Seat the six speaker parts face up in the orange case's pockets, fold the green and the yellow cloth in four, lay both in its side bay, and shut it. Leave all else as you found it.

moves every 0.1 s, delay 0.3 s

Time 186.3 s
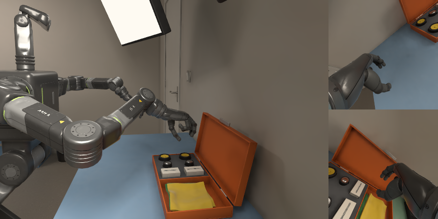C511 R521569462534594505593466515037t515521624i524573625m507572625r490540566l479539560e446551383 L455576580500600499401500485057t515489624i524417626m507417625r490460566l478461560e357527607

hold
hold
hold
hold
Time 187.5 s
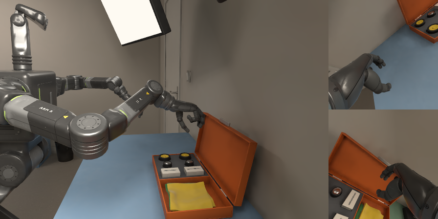C511 R531559464537593506592462514037t515521624i524572625m507572625r490540566l479539560e451546392 L454575578500600500401500485057t515489624i524417626m507417625r490460566l478461560e357527607

R535490508e505481531
R535494507e502482533
R530498505
R523499503
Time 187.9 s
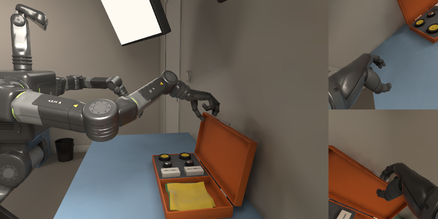C511 R546549470541591506590459513036t515522624i524572625m507572625r490540566l479539560e455538405 L454575578500600500401500485057t515489624i524417626m507417625r490460566l478461560e357527607

R512499500
hold
hold
R499499498500500499500
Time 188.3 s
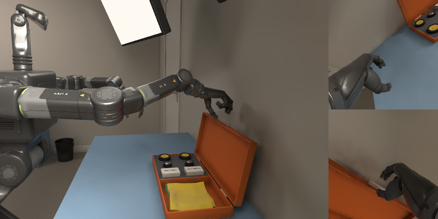C511 R560548472541591506590459513036t515522624i524572625m507572625r490540566l479539560e456531419 L454575578500600500401500485057t515489624i524417626m507417625r490460566l478461560e357527607

R499501499
R498510500
R495518499t500502500i500499500m500498500
R491522498500501499500t500504499i500500501r500500499
